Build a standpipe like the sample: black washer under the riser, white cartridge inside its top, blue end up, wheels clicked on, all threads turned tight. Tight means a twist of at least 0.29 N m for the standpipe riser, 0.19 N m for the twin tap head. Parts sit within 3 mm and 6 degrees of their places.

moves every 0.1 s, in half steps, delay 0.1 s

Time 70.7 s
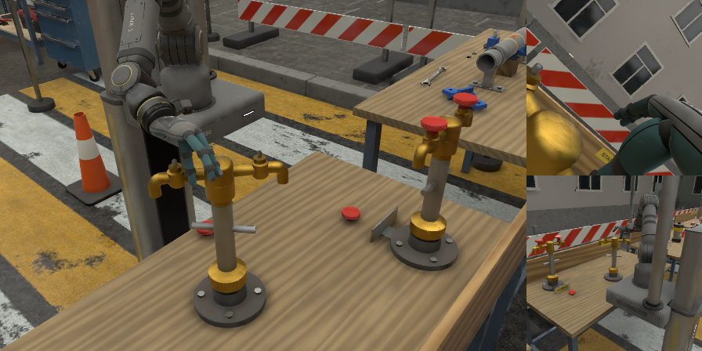C532 R471599411533584457551445434081t513493604i518589604m504590606e443532511

R541500591t499496499
R570502568t500496499
R582502542t502496499
R577502516
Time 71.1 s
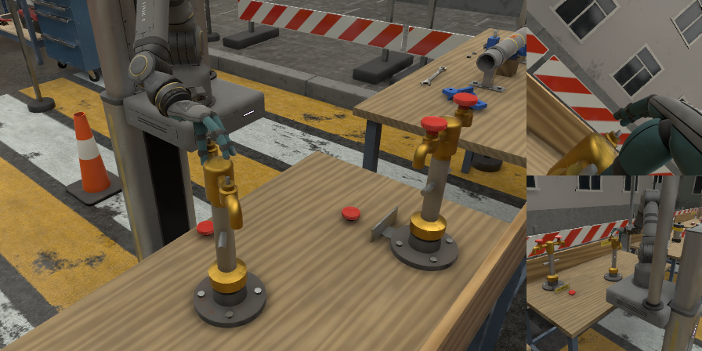C532 R478599426533584457551445434081t510489603i518589604m504590606e444526522

R560502501t503499500
R537500495t503500500
hold
Rt505504502
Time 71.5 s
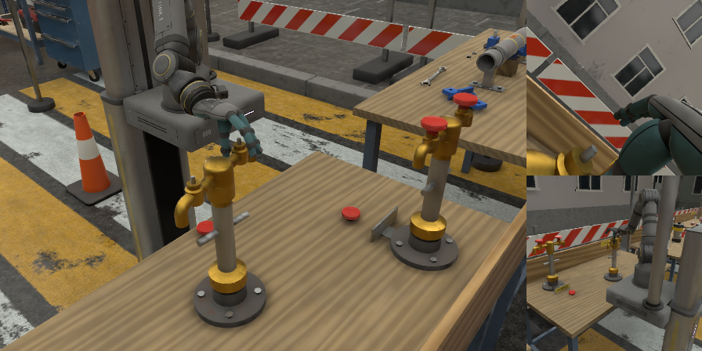C532 R487599427533584457552446434081t509484601i518589604m504590606e447526523

Rt506506503
Rt507507503
R506500498t508508504
R513500495t508509504
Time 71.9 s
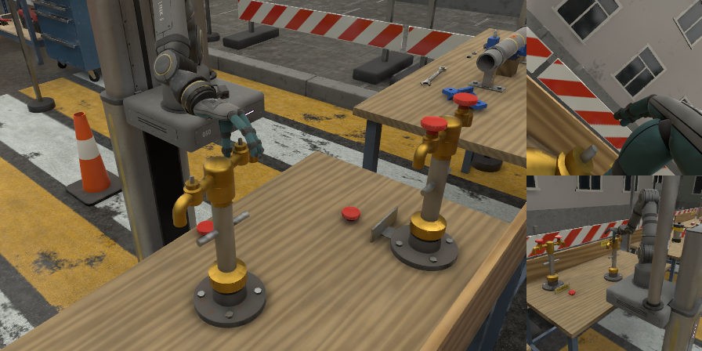C532 R487599427533584457552446434081t510485601i518589604m504590606e447526523

R518500491
R519500493t508510504
hold
Rt508511504
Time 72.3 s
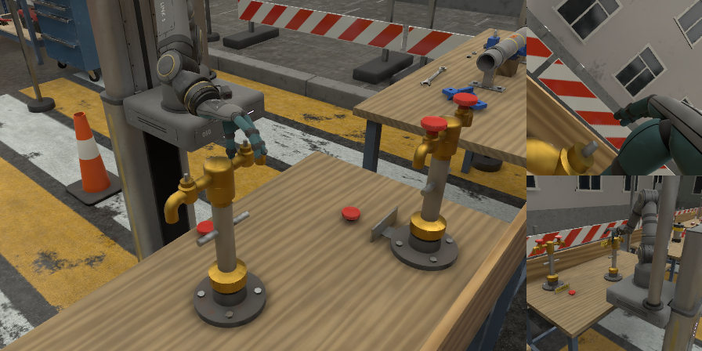C532 R489599426533584457552446434081t511486602i518589604m504590606e447526522

hold
Rt508511504
Rt508511504
R504498499t505507503i500497501m500497500
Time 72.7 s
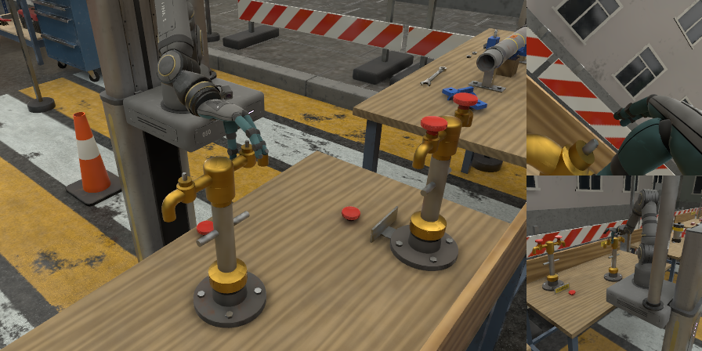C532 R489599426533584457552446434081t512488602i518589604m504590606e447526522

R491492504t502503501i500492501m500491500
R473486508499496498500t501502501i500488501m500488500
R460482513497470499500t500501501i500493500m500489500
R453484518499440498500t499509503i500499501m500501500
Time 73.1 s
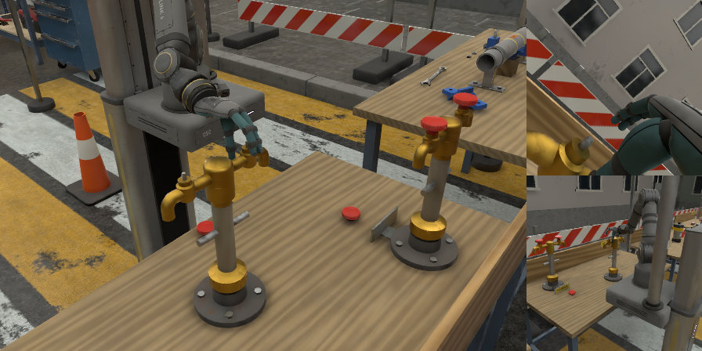C532 R487597427534584458553446435076t514490604i518578606m504580606e447525523

R441490531500416500500t499514503i500498501m500502500
R428498548503406501500t499503500i500498499m500498499
R420510566506420504500t500502499i500500499
R425526573507442508500i500500499m500496500
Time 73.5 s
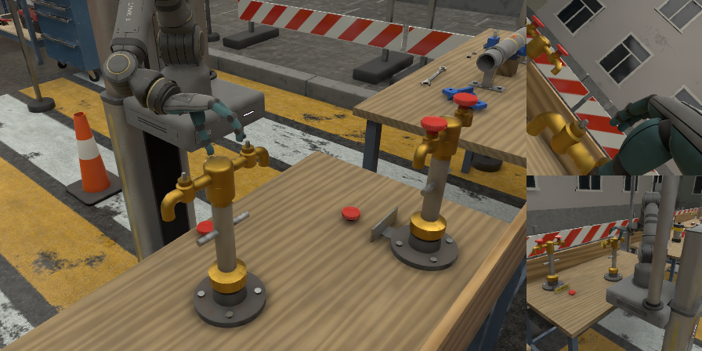C532 R477595433550584477577445468065t513499605i518576606m504578605e442529517

R444552562507472512500t500502499
R467580542506496515500t500503500i499500500e487504494
R486600525506520515500t500510501i500494500m500496500
R496608512506540515500t500503500i500499500m499500500
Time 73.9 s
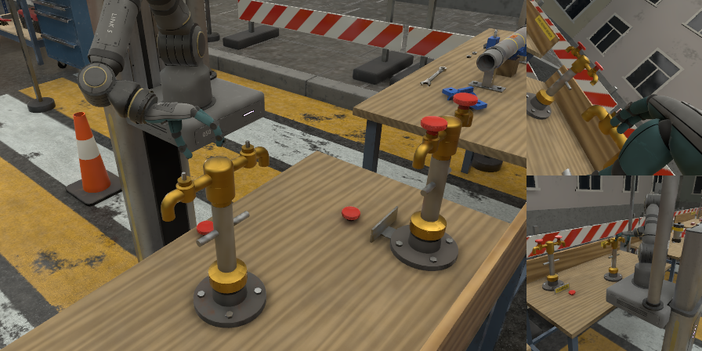C532 R468606444547588488585452478062t513501604i517577605m504576605e438531513

R500610506504554511500t500507500i500496500m500498500
R504612505503564507500t500498500i500502500m500502500
R504614505501572504500t500497500
R506610504503574501500
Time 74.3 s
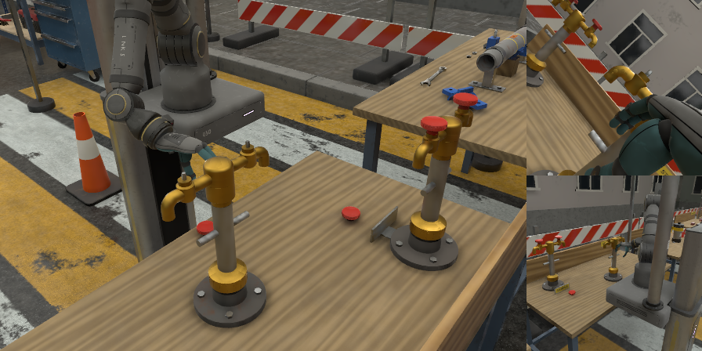C532 R468625444536590476575456450056t513506605i518574606m503575605e438532512

R519584493503558501500
R533550481501536504500
R533522479
hold
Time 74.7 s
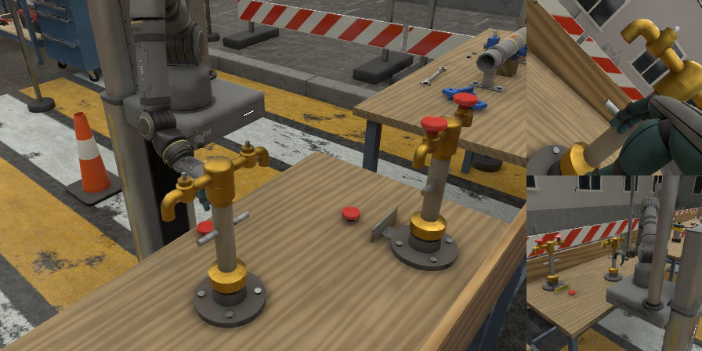C532 R471639442526591467556458429060t513503605i518575605m503576605e440536506

hold
hold
hold
R511498496
R521498494499500498500
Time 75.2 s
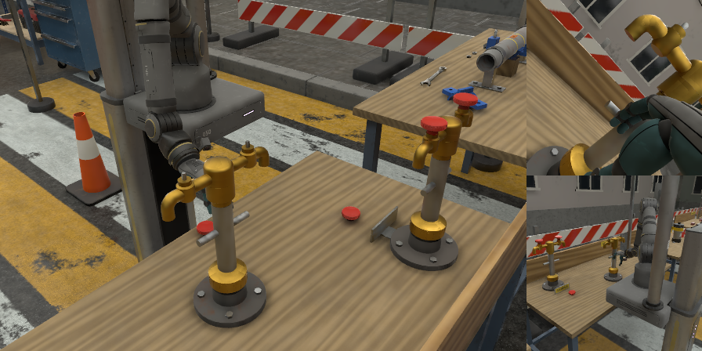C532 R473639442525591467556458428060t513503605i518575605m503576605e442536506

R529498491
R530500489
R527500486
R525500482
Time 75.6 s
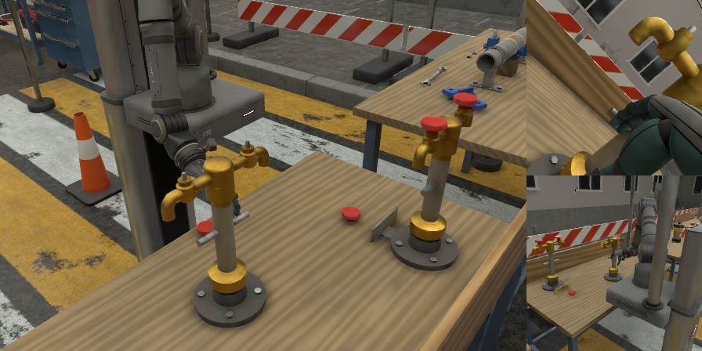C532 R477639440526591466555457428060t513503605i518575605m503576605e443537505

R526498479
R524500478
R517500483
R514502486i500503500m501507501
